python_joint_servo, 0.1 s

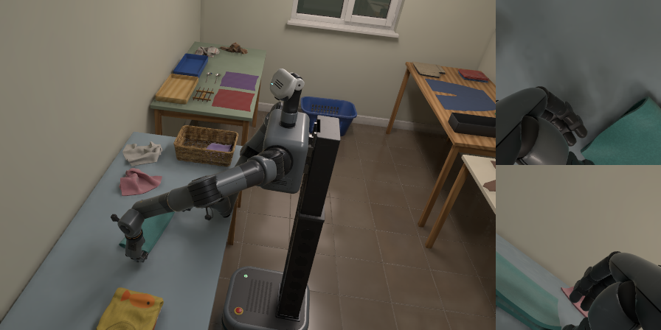R joints 26 17 -83 84 -52 -84 107, 494 49 851, 66 -9 -74, 74 -8 67, 27, tips 17 25 123, 25 69 125, 6 69 124, -15 69 121. L joints 77 70 -110 84 118 -49 96, 560 333 854, -11 -74 -66, -9 -65 75, 27, tips 17 -25 124, 25 -69 125, 6 -69 124, -14 -68 121. Torso joints 712. Base. Camera 62 1423 2098, 7 -82 -57, -98 -15 9
right.servo_j([0.452, 0.294, -1.445, 1.475, -0.908, -1.473, 1.873])
right.gripper.move(0.027)
right.move_thumb(0.017, 0.025, 0.123)
right.move_index(0.025, 0.069, 0.125)
right.move_middle(0.006, 0.069, 0.124)
right.move_ring(-0.015, 0.069, 0.121)
left.servo_j([1.348, 1.213, -1.913, 1.467, 2.051, -0.860, 1.679])
left.gripper.move(0.027)
left.move_thumb(0.017, -0.025, 0.124)
left.move_index(0.025, -0.069, 0.125)
left.move_middle(0.006, -0.069, 0.124)
left.move_ring(-0.014, -0.068, 0.121)
torso.move(0.712)
base.move(0.000, 0.000, 0.000)

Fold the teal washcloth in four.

right.servo_j([0.447, 0.308, -1.446, 1.541, -0.907, -1.506, 1.832])
right.move_index(0.026, 0.069, 0.125)
right.move_middle(0.006, 0.070, 0.124)
right.move_ring(-0.014, 0.069, 0.121)
left.servo_j([1.369, 1.257, -1.908, 1.492, 2.053, -0.889, 1.667])
left.gripper.move(0.028)
left.move_thumb(0.017, -0.024, 0.124)
left.move_index(0.026, -0.069, 0.124)
left.move_ring(-0.015, -0.068, 0.121)
torso.move(0.711)
